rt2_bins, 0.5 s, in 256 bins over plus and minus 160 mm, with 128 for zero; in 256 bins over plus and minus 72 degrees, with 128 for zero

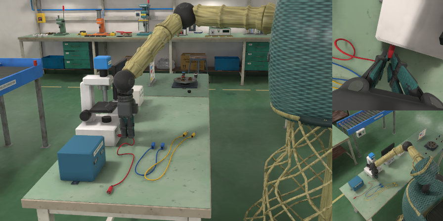R 756 44 52, -2 -1 -100, 12 -99 1, 11. Base. Camera 264 1352 598, 23 -92 -31, -97 -24 -1

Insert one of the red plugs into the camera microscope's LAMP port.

0 136 129 128 128 126 128 255 128 128 128
